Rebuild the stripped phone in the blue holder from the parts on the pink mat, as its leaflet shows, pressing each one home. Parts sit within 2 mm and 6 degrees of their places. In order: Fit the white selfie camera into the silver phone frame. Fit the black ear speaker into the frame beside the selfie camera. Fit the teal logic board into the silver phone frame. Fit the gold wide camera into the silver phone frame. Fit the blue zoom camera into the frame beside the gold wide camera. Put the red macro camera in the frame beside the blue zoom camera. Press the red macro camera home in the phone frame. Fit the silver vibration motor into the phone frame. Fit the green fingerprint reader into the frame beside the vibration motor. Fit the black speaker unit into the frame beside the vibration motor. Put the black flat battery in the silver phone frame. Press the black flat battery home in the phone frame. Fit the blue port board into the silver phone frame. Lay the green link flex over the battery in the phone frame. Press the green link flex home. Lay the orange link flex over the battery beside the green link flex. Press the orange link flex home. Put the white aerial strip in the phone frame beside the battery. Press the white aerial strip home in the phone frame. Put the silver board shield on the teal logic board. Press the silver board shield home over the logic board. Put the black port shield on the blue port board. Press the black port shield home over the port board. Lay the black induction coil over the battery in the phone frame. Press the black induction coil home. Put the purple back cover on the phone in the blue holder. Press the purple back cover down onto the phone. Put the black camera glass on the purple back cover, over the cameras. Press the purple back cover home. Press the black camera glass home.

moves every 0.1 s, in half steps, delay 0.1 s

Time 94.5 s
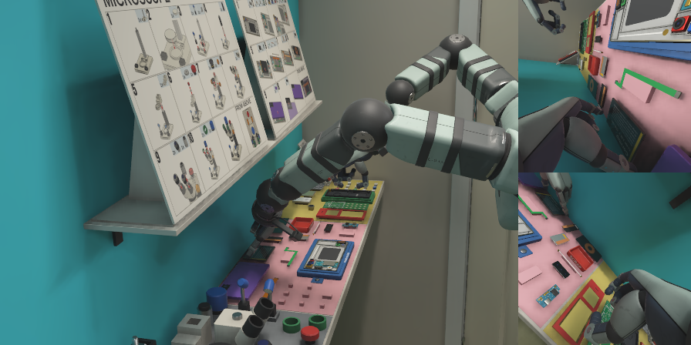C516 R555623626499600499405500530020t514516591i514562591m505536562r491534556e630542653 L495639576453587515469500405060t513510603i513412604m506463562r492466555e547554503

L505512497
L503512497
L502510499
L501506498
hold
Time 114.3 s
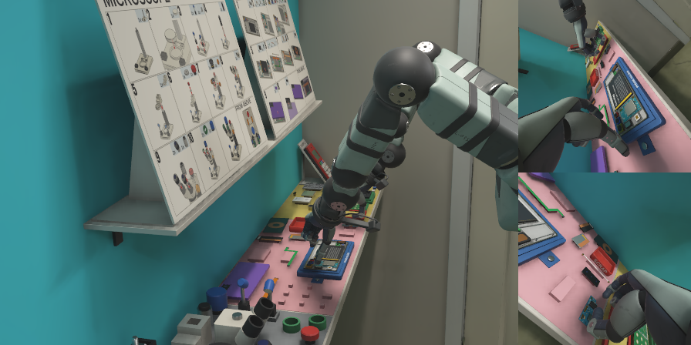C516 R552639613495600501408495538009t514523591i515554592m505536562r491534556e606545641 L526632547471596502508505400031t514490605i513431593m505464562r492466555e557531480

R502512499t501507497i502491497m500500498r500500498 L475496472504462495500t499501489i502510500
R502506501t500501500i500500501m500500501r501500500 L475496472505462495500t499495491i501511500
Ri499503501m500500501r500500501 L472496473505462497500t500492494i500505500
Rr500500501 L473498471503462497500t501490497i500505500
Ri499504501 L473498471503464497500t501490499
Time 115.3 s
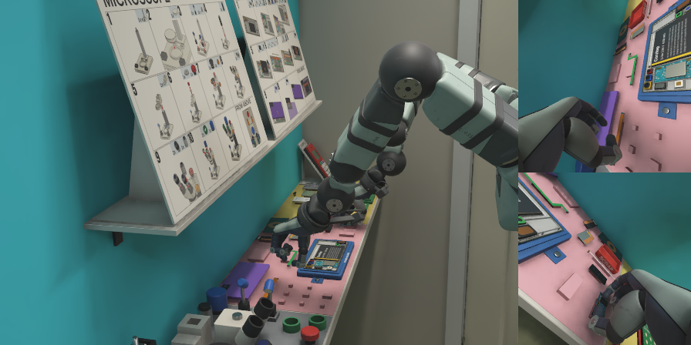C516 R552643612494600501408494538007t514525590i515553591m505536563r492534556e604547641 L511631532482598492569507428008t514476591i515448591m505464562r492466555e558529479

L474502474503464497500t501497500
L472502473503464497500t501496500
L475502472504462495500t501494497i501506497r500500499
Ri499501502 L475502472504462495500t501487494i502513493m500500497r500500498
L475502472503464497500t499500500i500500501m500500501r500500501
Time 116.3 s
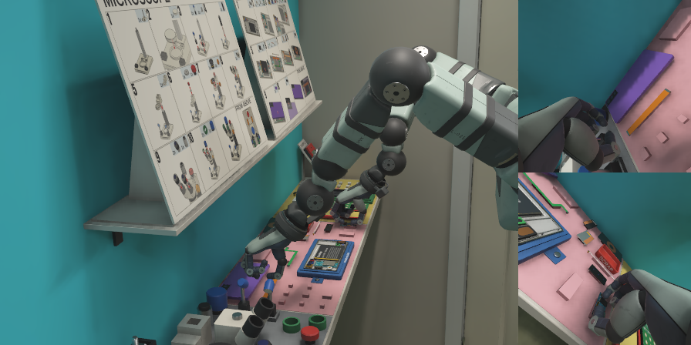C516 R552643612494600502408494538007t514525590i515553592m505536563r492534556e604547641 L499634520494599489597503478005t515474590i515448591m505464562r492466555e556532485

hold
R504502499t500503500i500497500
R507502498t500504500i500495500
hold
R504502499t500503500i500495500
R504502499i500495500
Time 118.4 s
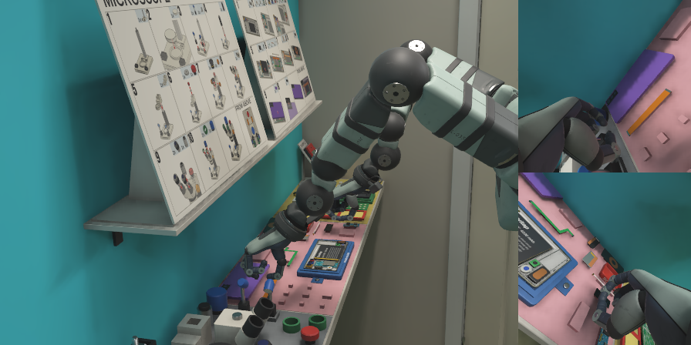C516 R546636602495600502408494538000t515534590i518541590m505536554r492534549e598542631 L499634519494599490597503478006t515474591i515447591m505464562r492466555e556532485

Ri498500500m500501500
R504494501t500499500i499501500m500501502r500501501
R505484504t500496500i499506501m500500505r500500504
R513478514t500493501i499510501m500499507r500499505
R522484531500498500500t500493500i498510500m500499507r500499505
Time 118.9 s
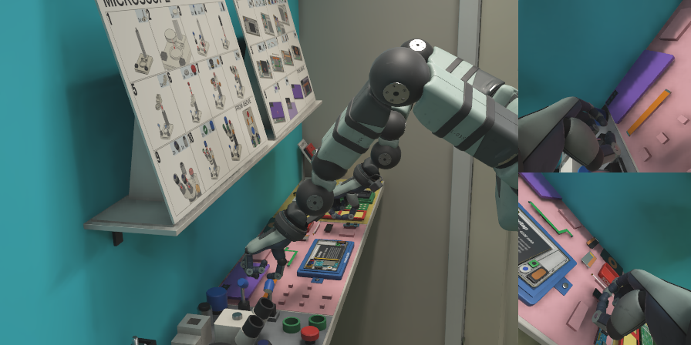C516 R546635603495600501408494538000t514532590i516544591m505537555r492535549e599541632 L499634520494599489597503478006t515474591i515447591m505464562r492466555e556532485

R528500539500496500500t500495500i499506500r500499504
R528518541t500498500
R521526529500498500500
R512526516
R507516506
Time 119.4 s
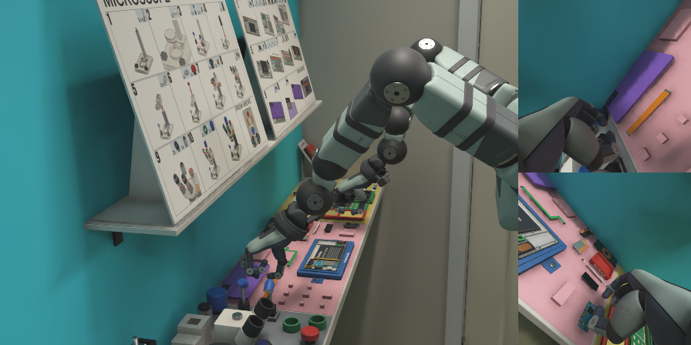C516 R552637612495600501407494536007t514526591i515553592m505536562r492534555e608544642 L499634520494599489597504478006t515474591i515447591m505464562r492466555e556532485

R504506501
R502500499
hold
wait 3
R501500498
hold
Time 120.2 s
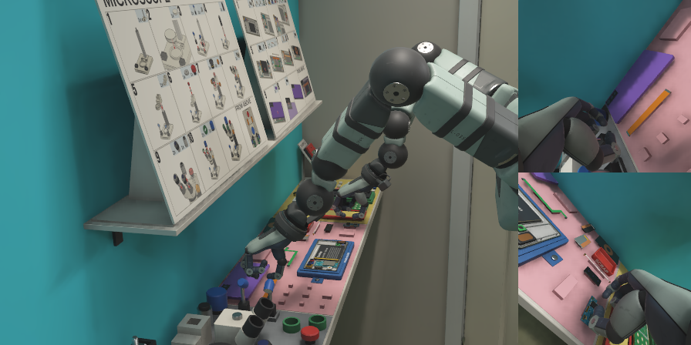C516 R553638613495600502407494536006t514526591i515553592m505536562r492534555e608545642 L499634520494599489597504478006t515474591i515447591m505464562r492466555e556532485

hold
hold
R501506498499498502500
R501512498
R502516501
R502516499
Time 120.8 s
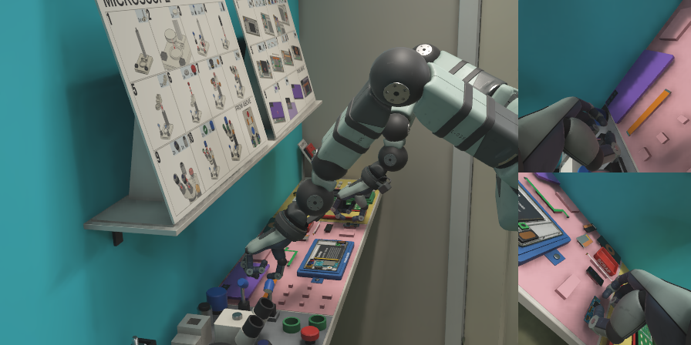C516 R552640612494600501407494535006t514526591i515553592m505536562r492534555e607546643 L499634520494599489597504478006t515474591i515447591m505464562r492466555e556532485

R502512499
R502506499
hold
R501500498
hold
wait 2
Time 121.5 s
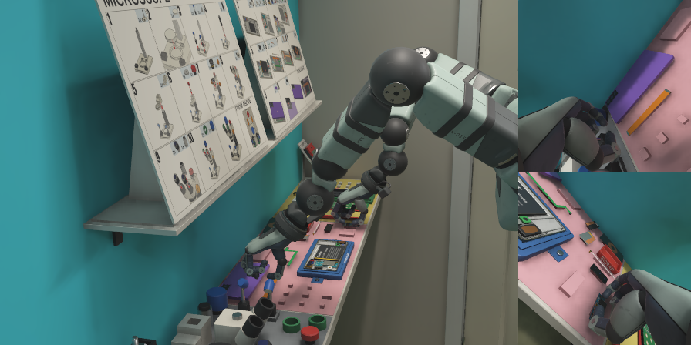C516 R552643612494600501407494535006t514526590i515553592m505536562r492534555e606548643 L499634520494599489597504478006t515474591i515447591m505464562r492466555e556532485

Rt501503500i500498500
Rt500506500i500495500
hold
Rt500503500i501495500
Rt500502500i500495500
Rt500502500i500495500
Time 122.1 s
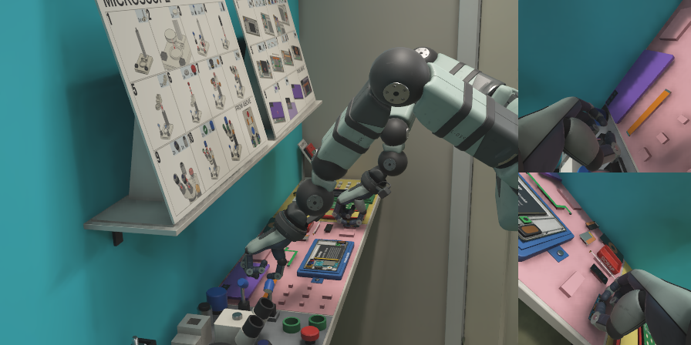C516 R552643612494600501407494535000t514531590i515548592m505536562r492534555e606548643 L499634520494599489597503478006t515474591i515447591m505464562r492466555e556532485

Rt500499499i500499499
Rt501502498i501497497m500500499r500500499
Rt501505496i501495496m500500497r500500497
hold
Rt501506497i501494497m500500497
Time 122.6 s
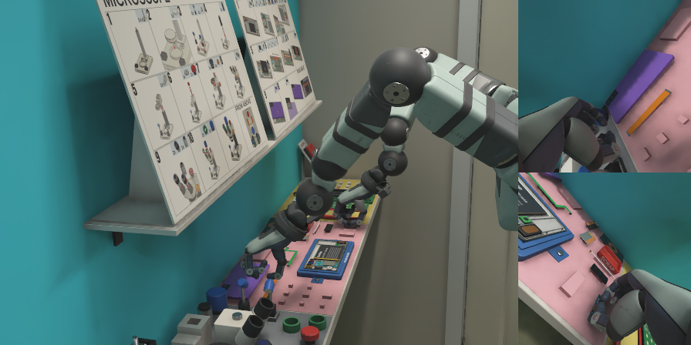C516 R552643612494600501407494535000t515530590i515547592m506536560r492534553e606548643 L499634520494599489597503478006t515474591i515447591m505464562r492466555e556532485

R502494499m500500497r500500498
R502488499r500500498
R497480495m500500497r500500498
R492476485
R482474468m500500497r500500498e475486470
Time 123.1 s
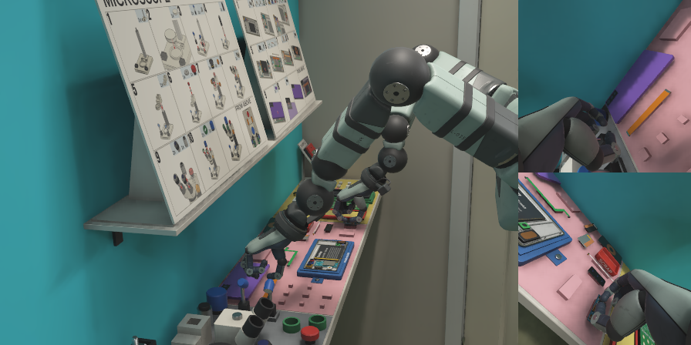C516 R552640612494600501407494535000t515530590i515547592m506536556r492534551e606547642 L499634520494599489597504478006t515474591i515447591m505464562r492466555e556532485

R472474452e461484454
R462478435501502498500e448486435
R453484424m500501499r500501498
R453492418500502500500
R455498423
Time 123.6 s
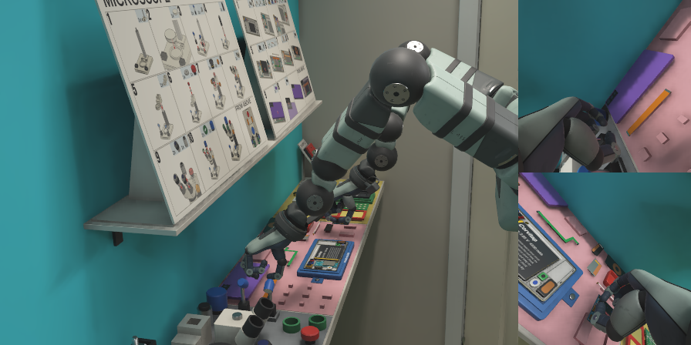C516 R542635596495600501407495536000t515530590i515547592m506537554r492534548e596542628 L499634520494599489597504478006t515474591i515447591m505464562r492466555e556532485

R463506433500502500500
R469512448m500501499r500501500
R480516467
R492516483
R499510496499500502500
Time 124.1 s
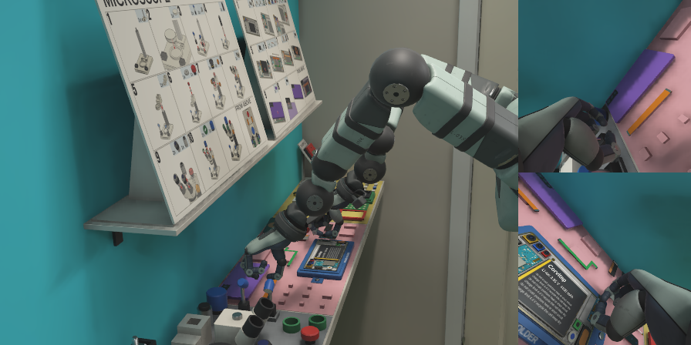C516 R534638582495600501407495537000t515530590i515547592m506538553r492535547e586545612 L499634519494599489597503478006t515474591i515447591m505464562r492466555e556532485

hold
R502498501
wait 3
R503498503
hold
hold
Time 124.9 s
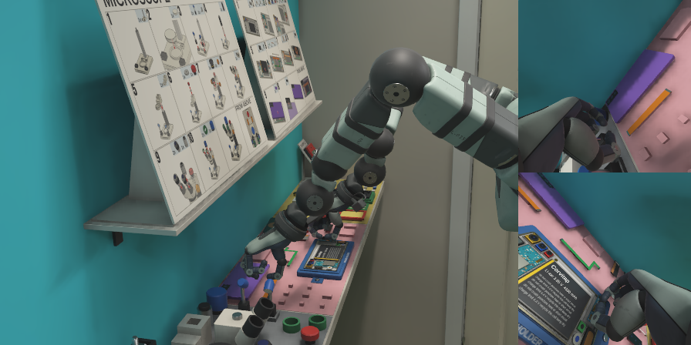C516 R533639582494600501407494537000t515530590i515547592m506538552r492535547e585546611 L499634520494599489597504478006t515474591i515447591m505464562r492466555e556532485

hold
R502502501501498498500
R502506501501496498500
R502510501499496498500
R502510501
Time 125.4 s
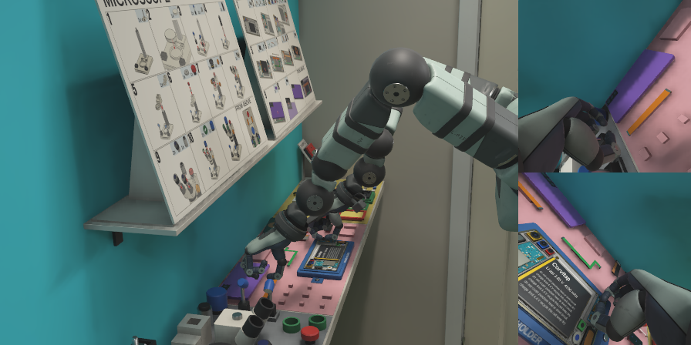C516 R533640582495600501407495536000t515530590i515547592m506538552r492535547e585546612 L499634520494599489597504478006t515474591i515447591m505464562r492466555e556532485

R502510501
R504510501
R504512501
R504516501
R504516501
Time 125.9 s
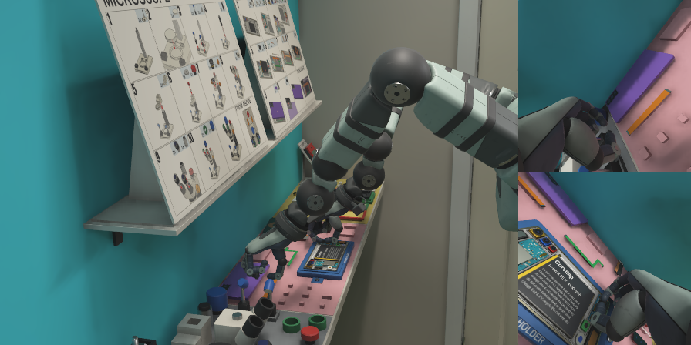C516 R533642582495600501407495535000t515530589i516547591m506538552r492535547e584548612 L499633519494599490597504478006t515474591i515447591m505464562r492466555e556532485

R504512501
R504504501
R504496501
R504496501
hold
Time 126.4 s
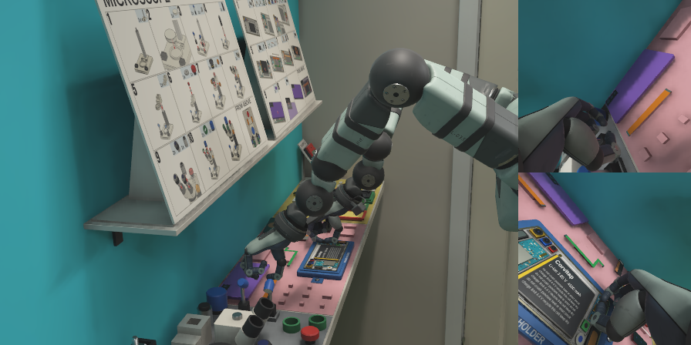C516 R533641582496600501406496535000t515530590i515547592m506538552r492535547e585547612 L499634520494599489597503478006t515474591i515447591m505464562r492466555e556532485

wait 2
Rt500504498i501495497
Rt500501499i500498499
Rt500499500i500501500
hold
Rt500498500
Ri500502500
Rt500496500i499503500
Rt500497500i499505500m500499502r500499502
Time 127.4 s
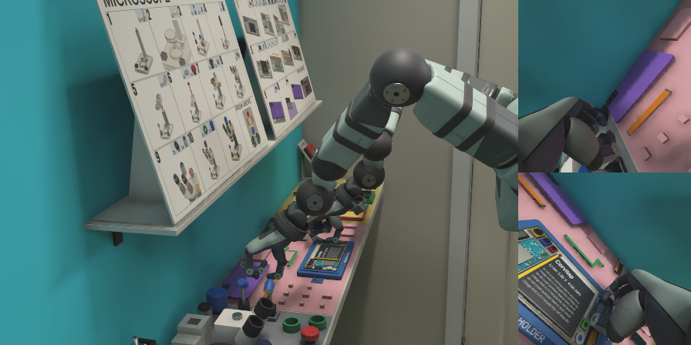C516 R533641582496600501406496535003t514528590i515549592m506538552r492535547e585547612 L499634520494599489597504478006t515474591i515447591m505464562r492466555e556532485

Rm500499504r500499503
Rm500499504r500499504
Rm500500503
R502494501m500500502
R502488501
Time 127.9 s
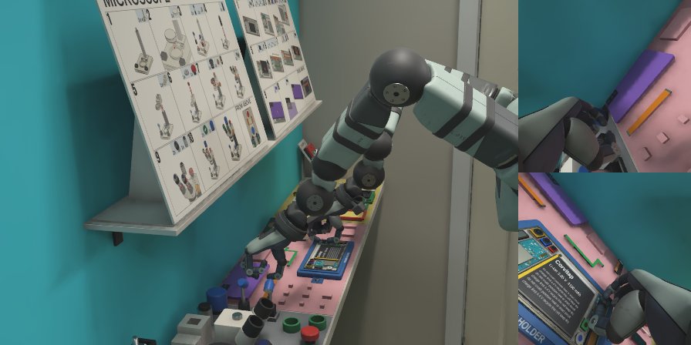C516 R533641582496600501406496535006t514526590i515553592m506537557r492534551e585547612 L499634520494599489597504478006t515474591i515447591m505464562r492466555e556532485

R498480499m500499502r500500501e503496505
R492476500t500500501m500499503r500500502
R473478501500502500500m500500504r500500503
R454482499501502498500
R438494499499502498500
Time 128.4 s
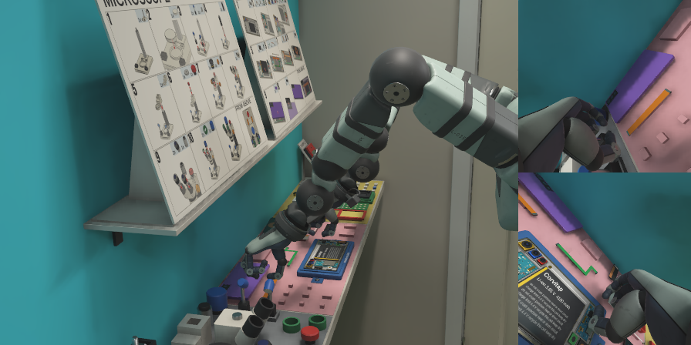C516 R528636582497600501407496536006t514526591i515553592m506537561r492534554e585546611 L499634520494599489597504478006t515474591i515447591m505464562r492466555e556532485

R430506499499504498500r500500501
R437518501499504498500
R452526501
R475528501500500500500
R489524501500500500500
